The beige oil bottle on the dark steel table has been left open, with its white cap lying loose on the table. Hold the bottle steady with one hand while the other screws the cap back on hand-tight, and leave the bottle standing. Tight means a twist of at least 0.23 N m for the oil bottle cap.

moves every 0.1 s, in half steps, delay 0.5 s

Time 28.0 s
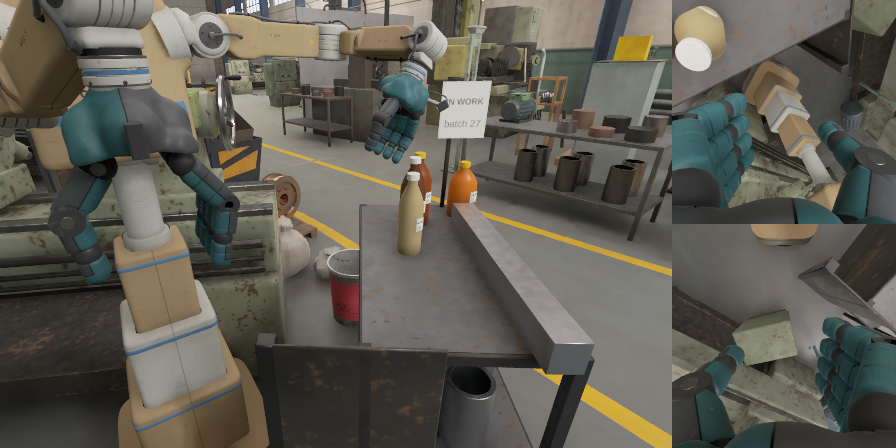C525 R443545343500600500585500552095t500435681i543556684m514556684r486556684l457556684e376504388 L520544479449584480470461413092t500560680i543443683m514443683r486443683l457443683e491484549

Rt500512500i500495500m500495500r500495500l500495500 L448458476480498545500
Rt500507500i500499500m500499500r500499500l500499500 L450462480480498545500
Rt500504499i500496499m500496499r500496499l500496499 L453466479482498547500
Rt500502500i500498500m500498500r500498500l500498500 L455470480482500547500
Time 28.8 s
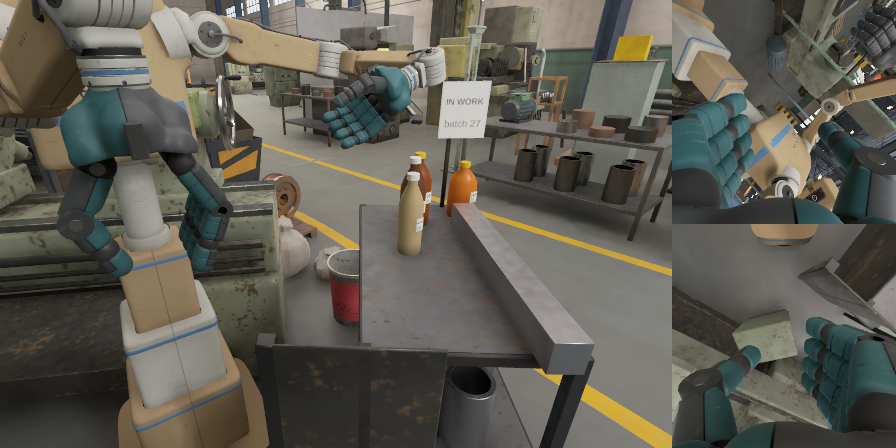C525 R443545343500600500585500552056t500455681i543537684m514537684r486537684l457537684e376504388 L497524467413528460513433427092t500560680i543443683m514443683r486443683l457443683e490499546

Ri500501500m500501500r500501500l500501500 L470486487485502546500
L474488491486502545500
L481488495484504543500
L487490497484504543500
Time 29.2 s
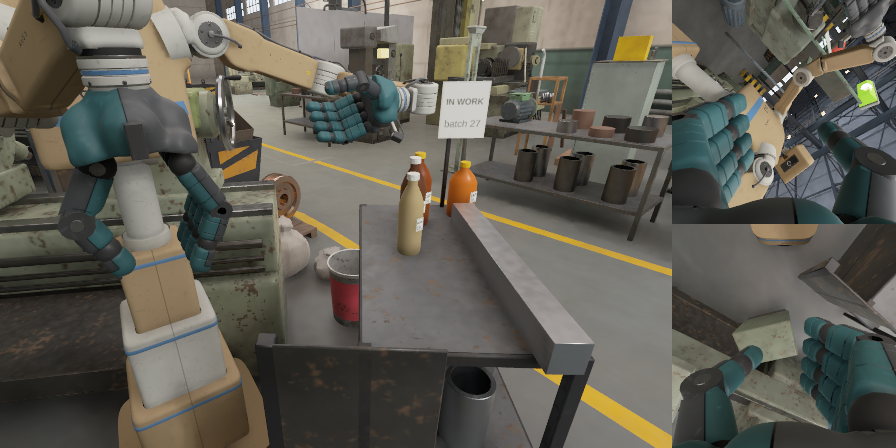C525 R443545343500600500585500552050t500459680i543535683m514535683r486535683l457535683e376504388 L490520463409492459536433435092t500560680i543443683m514443683r486443683l457443683e486514544

L491492498486504545500
L496494499485506546500
L500498503483506545500
L504502505482506544500
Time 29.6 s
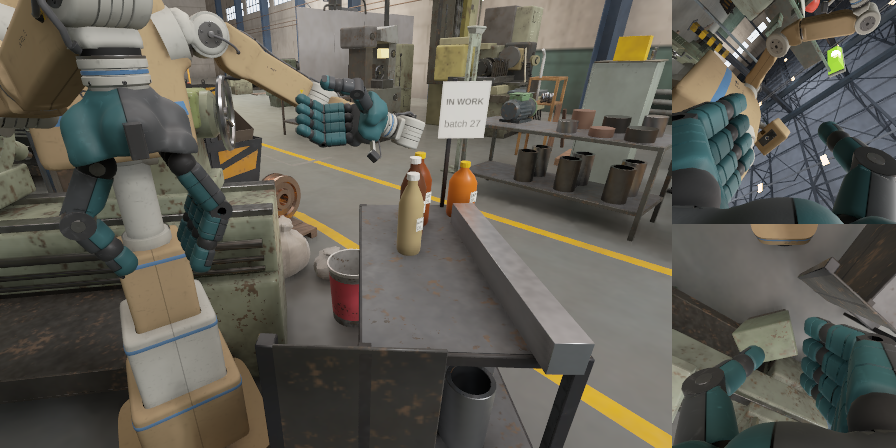C525 R443545343500600500585500552050t500460680i543536683m514536683r486536683l457536683e376504388 L485516460419453464558444441092t500560680i543443683m514443683r486443683l457443683e479529540

L505508506483508542500
L510512507483508542500
L512516507482508544500
L512522507482508544500
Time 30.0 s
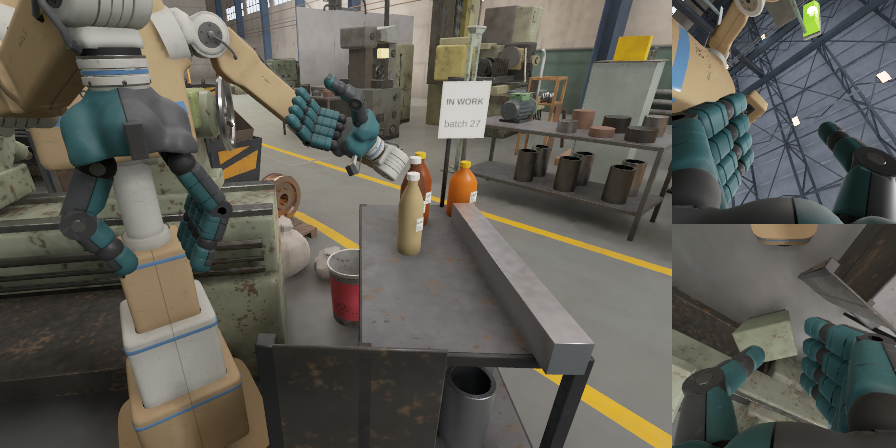C525 R443545343500600500585500552050t500460680i543536683m514536683r486536683l457536683e376504388 L486516461439425475573460444092t500560680i543443683m514443683r486443683l457443683e469542535

L511530509480508543500
L511536509478508541500
L514538508478508541500
L516540509478506541500
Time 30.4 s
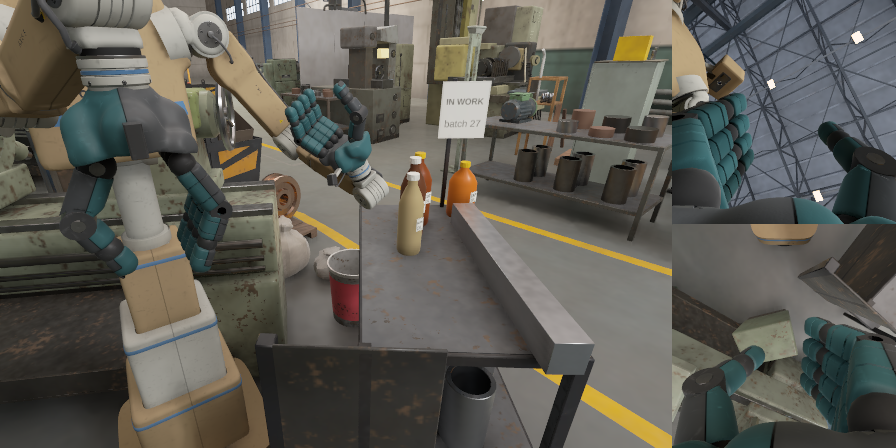C525 R443545343500600500585500552050t500460680i543536683m514536683r486536683l457536683e377504388 L489518462462408487579475443092t500560680i543443683m514443683r486443683l457443683e459553528

L517544513477506540500
L519546515475506539500
L523548515474506541500
L527550518474506541500
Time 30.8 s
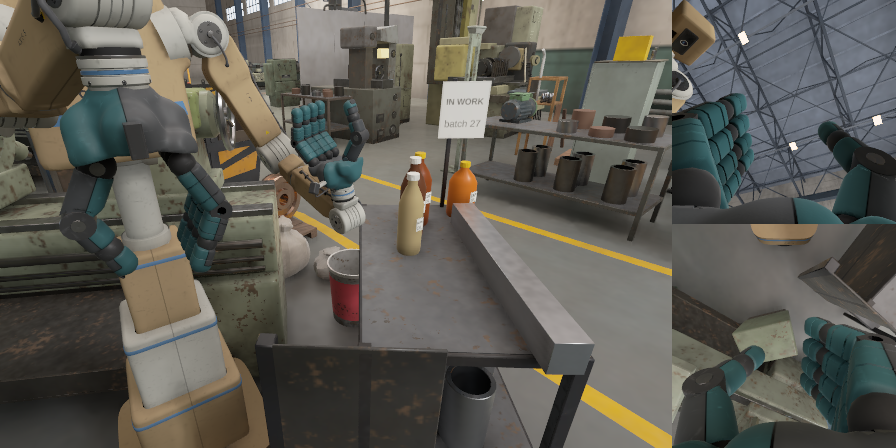C525 R443545343500600500585500552050t500460680i543536683m514536683r486536683l457536683e377503388 L494528464497400505580494440092t500560680i543443683m514443683r486443683l457443683e447561520

L528552519472504539500
L531554521471504538500
L534558521471504538500
L537562524471504538500
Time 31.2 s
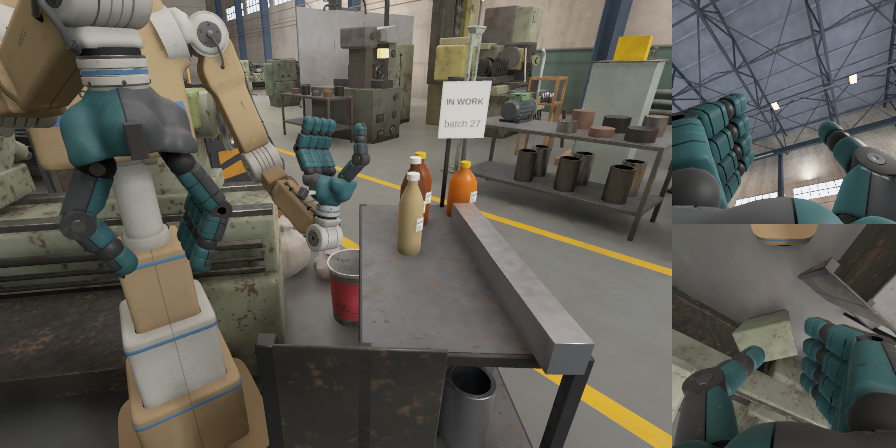C525 R443545343500600500585500552050t500460680i543536683m514536683r486536683l457536683e377503388 L499537467523405520577505437092t500560680i543443683m514443683r486443683l457443683e436565513

L537562524469504537500
L537564524468504536500
L539568522468504536500
L541572522465504536500
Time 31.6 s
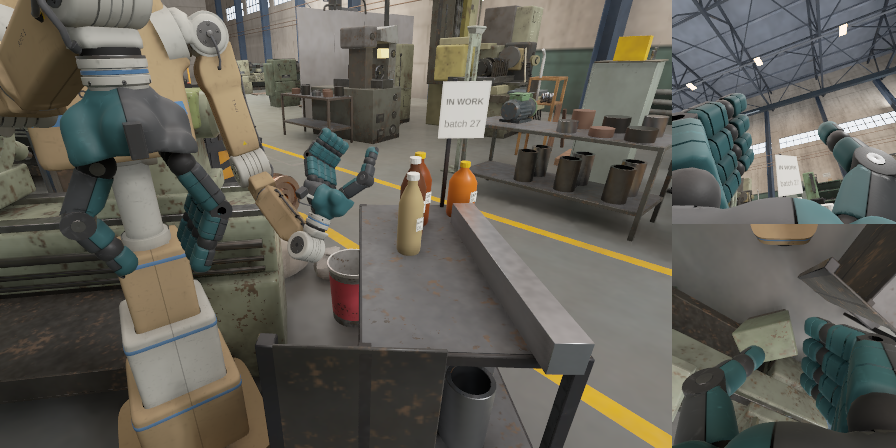C525 R443545343500600500585500552050t500460680i543536683m514536683r486536683l457536683e377503388 L507551472549421537572513432092t500560680i543443683m514443683r486443683l457443683e430567508

L537572518463504535500
L531572511464504533500
L526578505463504532500
L523578500461504531500
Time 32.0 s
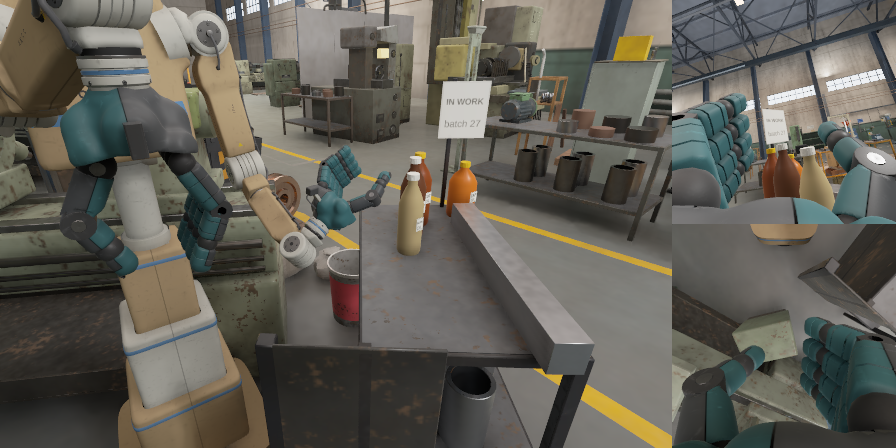C525 R443545343500600500585500552050t500460680i543536683m514536683r486536683l457536683e377503388 L516567477568447551566515426092t500560680i543443683m514443683r486443683l457443683e428567506

L516576495463504529500
L509568492467504527500
L510552497473504522500
L518528509485502513500
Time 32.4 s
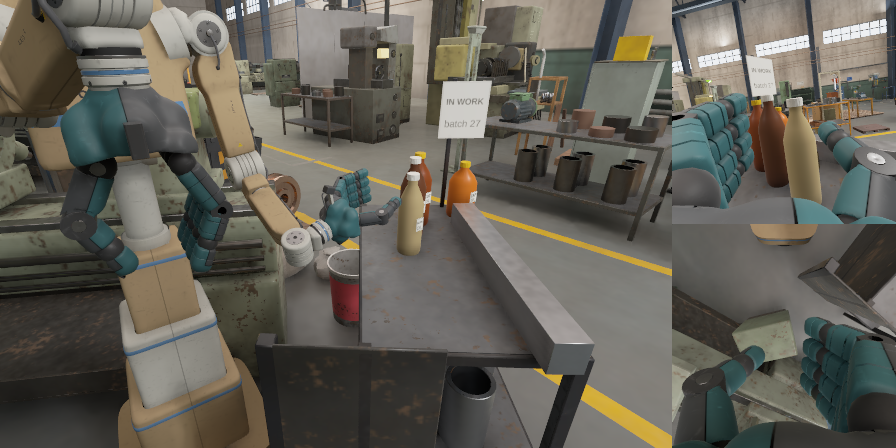C525 R443545343500600500585500552050t500460680i543536683m514536683r486536683l457536683e377503388 L525587479579485559560508421092t500560680i543443683m514443683r486443683l457443683e428567505

L520510513494502505500
L511502509
hold
hold
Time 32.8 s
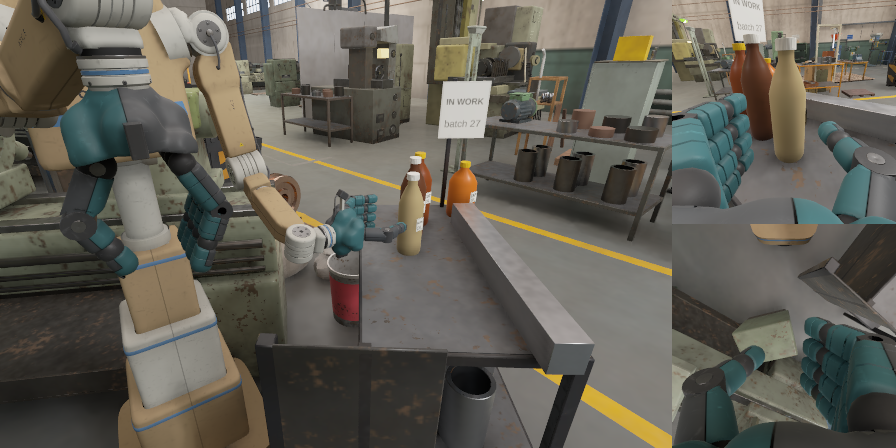C525 R443545343500600500585500552050t500460680i543536683m514536683r486536683l457536683e377503388 L528602478581512557558500418092t500560680i543443683m514443683r486443683l457443683e430567505

hold
hold
hold
R491494506 L497496500
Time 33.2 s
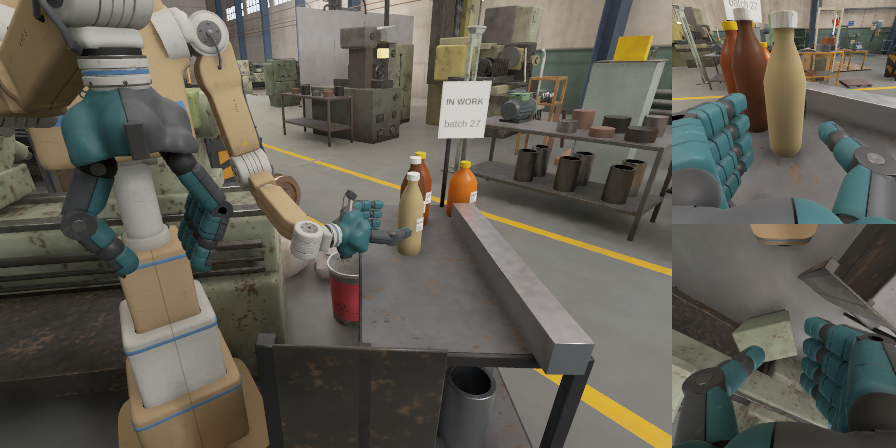C525 R443545343500600500585500552050t500460680i543536683m514536683r486536683l457536683e377503388 L531603480581513557557500418092t500560680i543443683m514443683r486443683l457443683e432567507

L498496499
R492496504
hold
hold
L511498511
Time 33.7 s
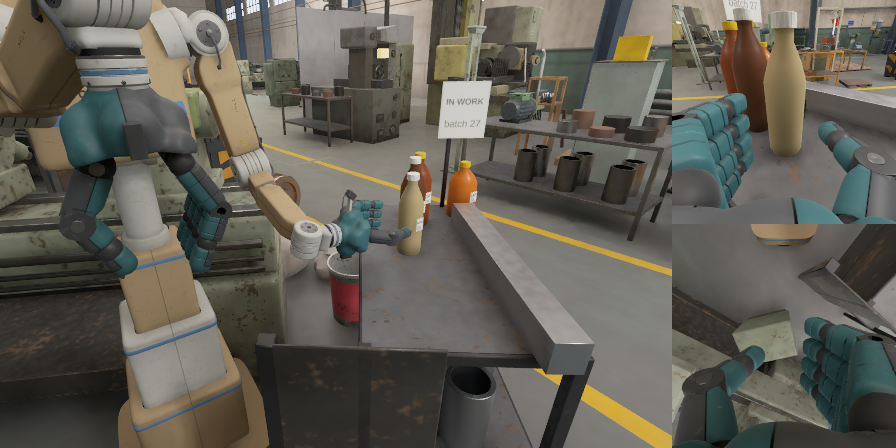C525 R442545343500600500585500552050t500460680i543536683m514536683r486536683l457536683e377504388 L531603479581513556557500418092t500560680i543443683m514443683r486443683l457443683e432567507

L527502521
R495496504 L537502528
L538502529t500499500
L538502529499500502500i500501500m500501500r500501500l500501500
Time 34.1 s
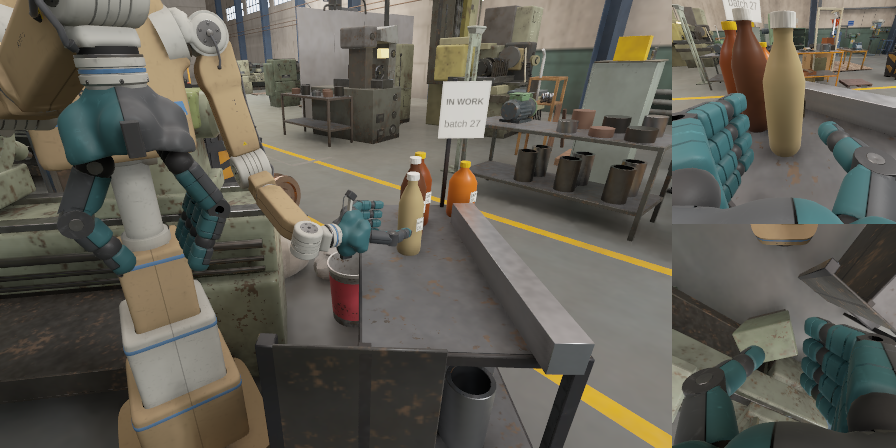C525 R442544344500600500585500552050t500460680i543536683m514536683r486536683l457536683e376504388 L531603479581513557557500418092t500560680i543443683m514443683r486443683l457443683e432567506

L535502527t500497500i500503500m500503500r500503500l500503500
L527500523i500501500m500501500r500501500l500501500
L519498517t500493500i500503500m500503500r500503500l500503500
L510496510t500498500i500501500m500501500r500501500l500501500
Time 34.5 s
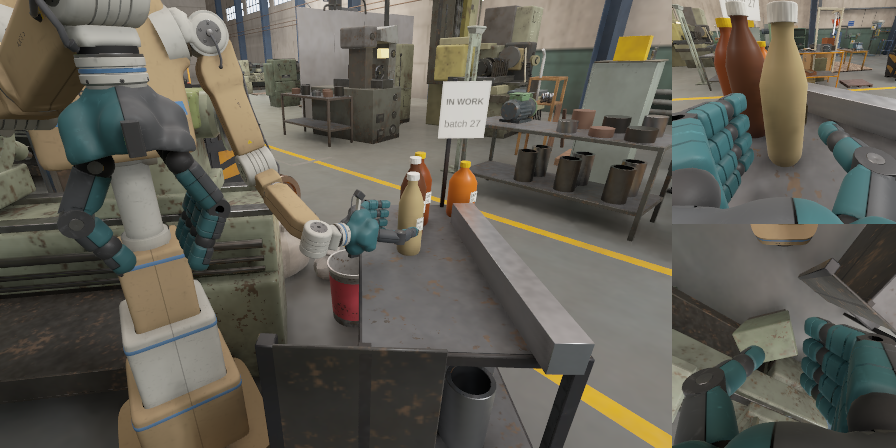C525 R442544344500600500585500552050t500460680i543536683m514536683r486536683l457536683e376504388 L540605485581513557557500418092t500560680i543443683m514443683r486443683l457443683e438565509

Lt500495500i500503500m500503500r500503500l500503500
Lt500501500i500501500m500501500r500501500l500501500
Lt500497500i500503500m500503500r500503500l500503500
Lt500492500i500508500m500508500r500508500l500508500
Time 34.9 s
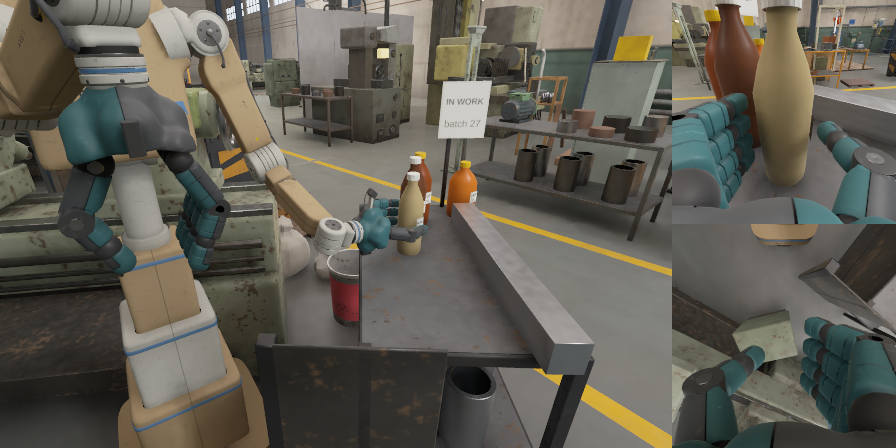C525 R442544344500600500585500552050t500460680i543536683m514536683r486536683l457536683e376505388 L546606489581514556557500418088t500558680i543444683m514444683r486444683l457444683e443563511

Lt500488500i500512500m500512500r500512500l500512500
Lt500488500i500512500m500512500r500512500l500512500
Lt500488500i500512500m500512500r500512500l500512500
Lt500497500i500501500m500501500r500501500l500501500
Lt500488498i500502499m500501499r500501499l500502499
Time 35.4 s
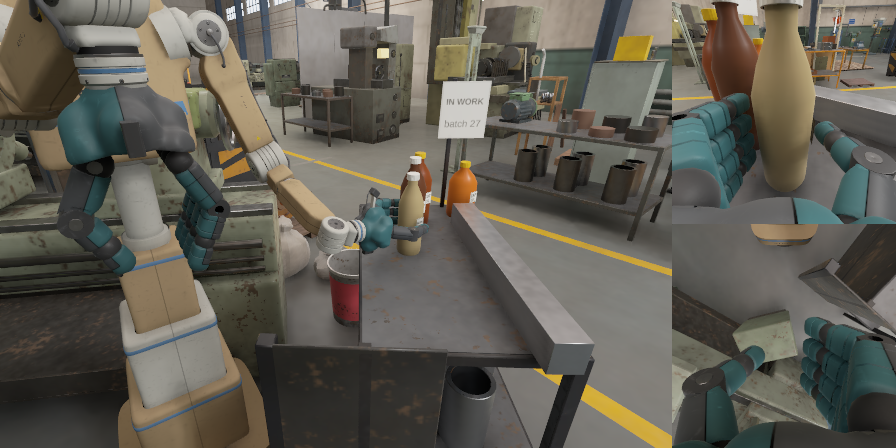C525 R442544344500600500585500552050t500460680i543536683m514536683r486536683l457536683e376504388 L546606489581514556557500418079t500554680i543449684m514449684r486449684l457449684e443563511

Lt500480496i500504499m500504499r500504499l500504499
Lt500478495i500508498m500507498r500507498l500507498
Lt500479495i500510498m500509498r500509498l500510498
Lm500510499r500510499
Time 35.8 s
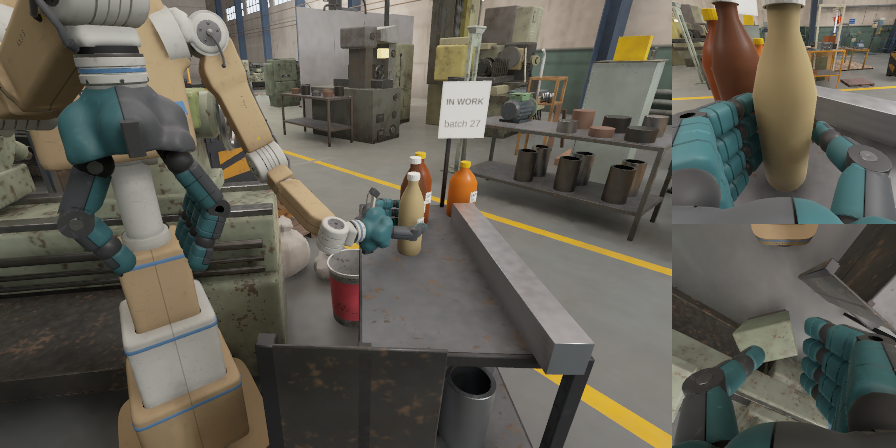C525 R442544344500600500585500552050t500460680i543536683m514536683r486536683l457536683e376504388 L546606489581514556557500418065t500549681i543458684m514458684r486458684l457458684e443563511

Ll500510499
Li500510499m500509499r500509499
L497492500
L497480500
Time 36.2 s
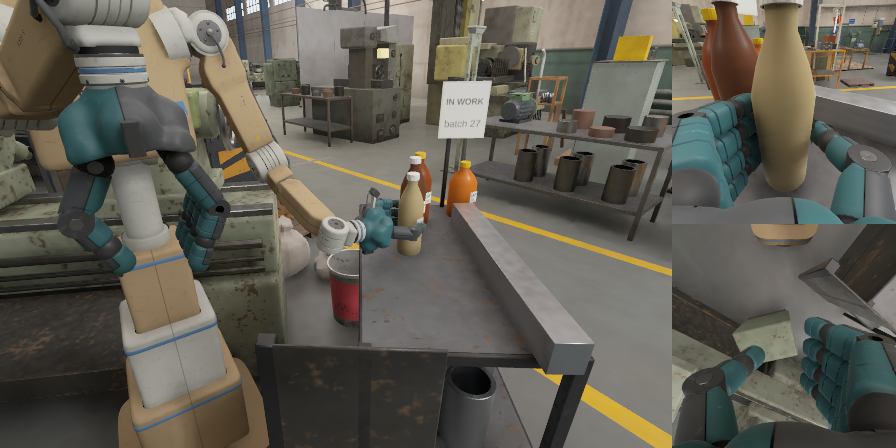C525 R442544344500600500585500552050t500460680i543536683m514536683r486536683l457536683e376504388 L546606489581514556557500418064t500546680i543457683m514456683r486456683l457457683e443563511

L497466498
L495466481501510498500
L492476461501520496500
L484486445502526494500
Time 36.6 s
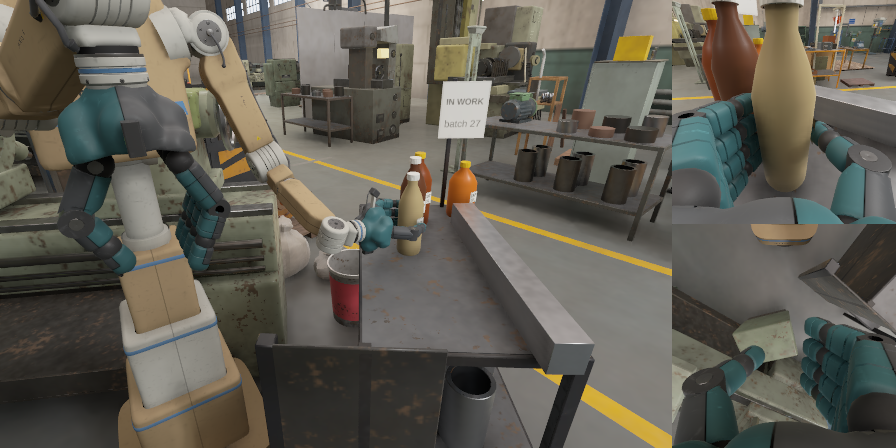C525 R442544344500600500585500552050t500460680i543536683m514536683r486536683l457536683e376504388 L546606489581514556557500418063t500546680i543457683m514457683r486457683l457457683e443563511

L481492435503532492500
L478494430503534492500
L475496428505534494500
L467496427505534494500
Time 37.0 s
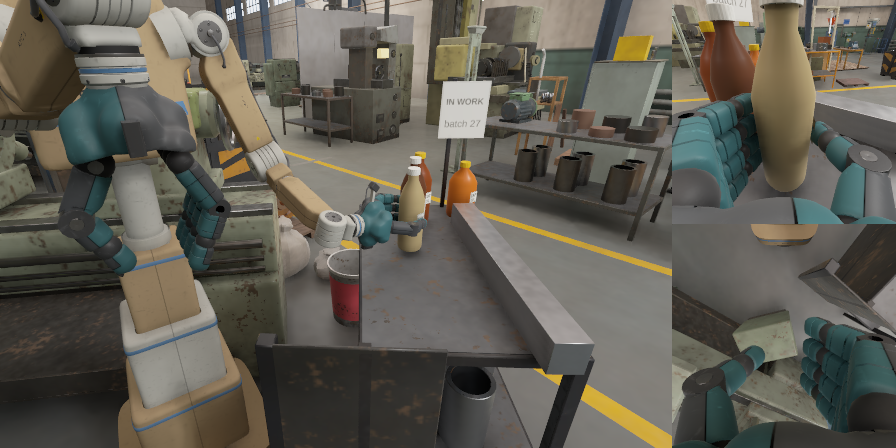C525 R442544344500600500585500552050t500460680i543536683m514536683r486536683l457536683e376505388 L546601485585513551551500414063t500546680i543457683m514457683r486457683l457457683e441564514

L466494426504536495500
L463494424505536496500
L461496425505536496500
L461494422504536498500
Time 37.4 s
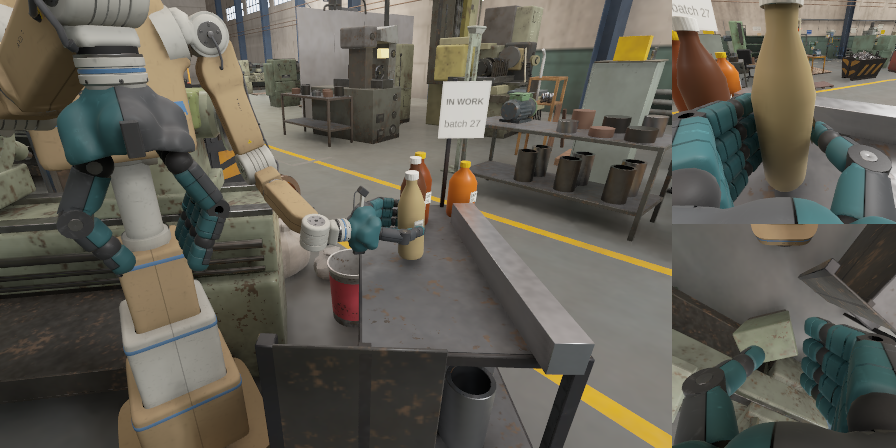C525 R442544344500600500585500552050t500460680i543536683m514536683r486536683l457536683e376504388 L542600470595508530530501404063t500546680i543457683m514457683r486457683l457457683e432566514

L461494425506536499500
L460492424504536501500
L459494426504536501500
L457492424504538501500
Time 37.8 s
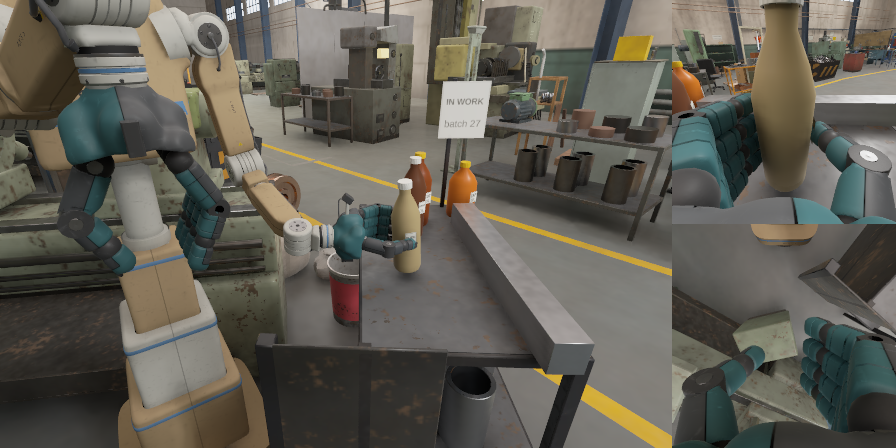C525 R442544344500600500585500552050t500460680i543536683m514536683r486536683l457536683e376504388 L535600453600505505504504400063t500546680i543457683m514457683r486457683l457457683e423568514

L457492427504538501500
L456488429504538501500
L454488432503538502500
L452486431503538502500
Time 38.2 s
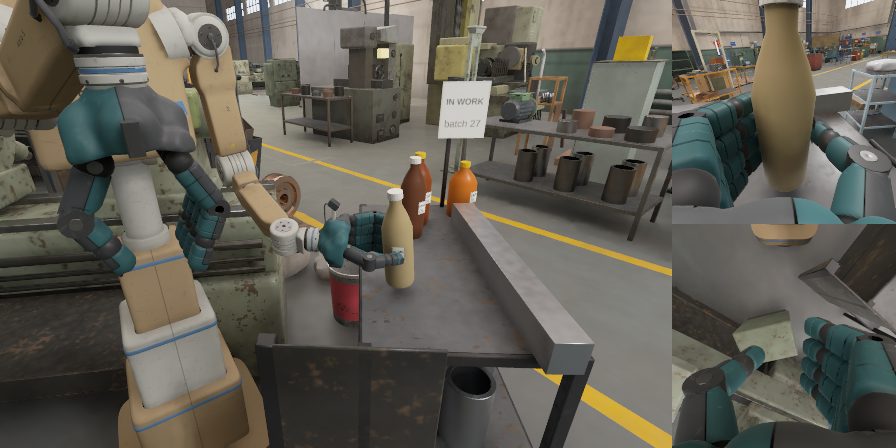C525 R442544344500600500585500552050t500460680i543536683m514536683r486536683l457536683e376504388 L526599436598505479479507402063t500546680i543457683m514457683r486457683l457457683e417569515

L451486432504538501500
L449488431504538501500
L447492432504538501500
L445492430503538500500
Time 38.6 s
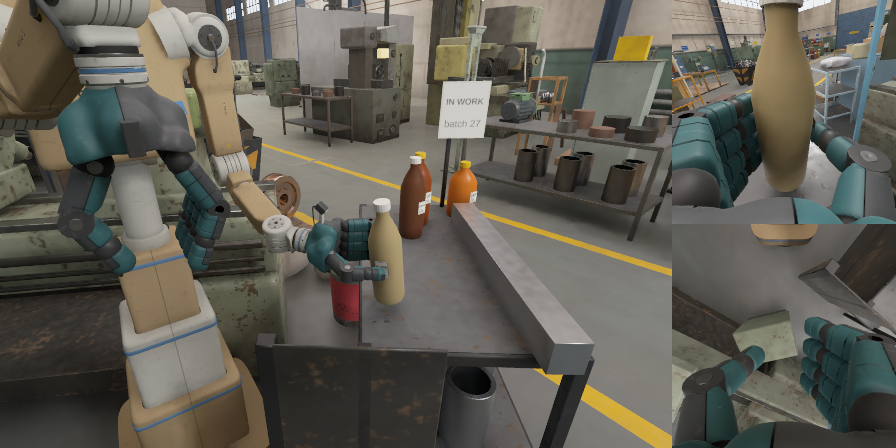C525 R442544344500600500585500552050t500460680i543536683m514536683r486536683l457536683e376504388 L516598418587508451451510414063t500546680i543457683m514457683r486457683l457457683e413569516

L447494434504536501500
L461496452503528502500
L478494473502516501500
L487496485500510500500
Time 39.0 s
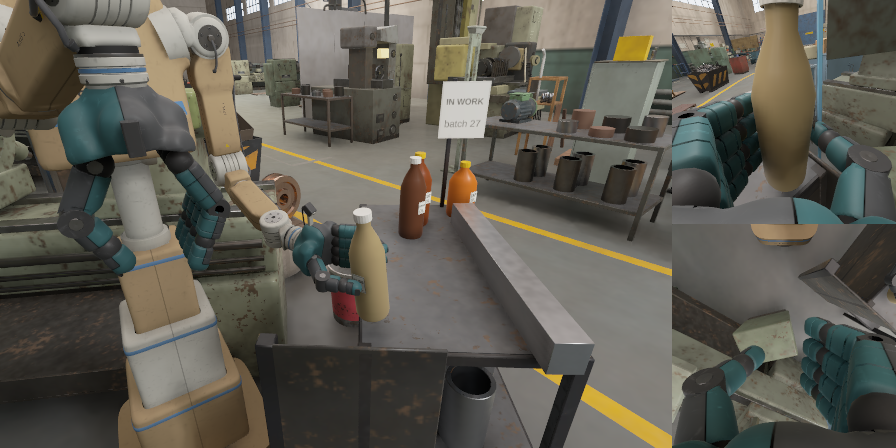C525 R442544344500600500585500552050t500460680i543536683m514536683r486536683l457536683e376504388 L505596403571511430430513430063t500546680i543457683m514457683r486457683l457457683e413569516

L485494486500510500500
L485498486502510501500
L485498486503508500500
L485496486501508498500
